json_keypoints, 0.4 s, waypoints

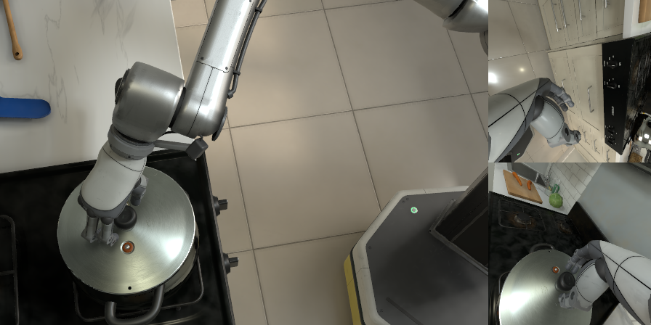R 651 -544 1127, 0 0 -100, 100 5 0, 50, tips 13 17 134, 25 83 135, 7 83 135, -11 44 69. L 584 177 918, -18 -98 0, -49 9 87, 50, tips 13 -18 134, 26 -84 136, 7 -84 136, -11 -43 71. Base. Camera 829 -215 2105, -34 -23 -91, -63 77 5
{"right": {"points": [650.8, -543.8, 1246.8, 615.9, -545.7, 1126.8, 685.8, -541.8, 1126.8], "thumb": [13.1, 17.0, 133.5], "index": [25.4, 83.1, 135.1], "middle": [7.2, 83.2, 135.0], "ring": [-10.8, 43.7, 69.2]}, "left": {"points": [605.3, 295.3, 917.4, 567.2, 180.3, 947.9, 601.4, 174.0, 887.5], "thumb": [13.2, -17.9, 134.2], "index": [25.6, -83.6, 135.7], "middle": [6.8, -84.0, 135.5], "ring": [-11.0, -43.5, 70.9]}, "base": [0.0, 0.0, 0.000]}

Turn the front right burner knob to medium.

{"right": {"points": [650.5, -543.5, 1267.3, 616.1, -545.3, 1147.3, 684.9, -541.6, 1147.3], "thumb": [13.0, 18.3, 133.5], "index": [25.4, 83.0, 135.0], "middle": [7.1, 83.3, 135.0], "ring": [-10.8, 43.5, 70.4]}, "left": {"points": [605.5, 295.1, 917.3, 567.3, 180.1, 947.9, 601.6, 173.8, 887.5]}}
